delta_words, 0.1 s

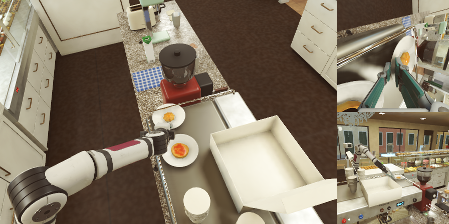R -87 803 558, 7 69 72, 7 -72 69, 9. Camera 827, -8 78 63, 99 10 0

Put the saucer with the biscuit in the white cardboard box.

R up 2 tipaway 2 close 9
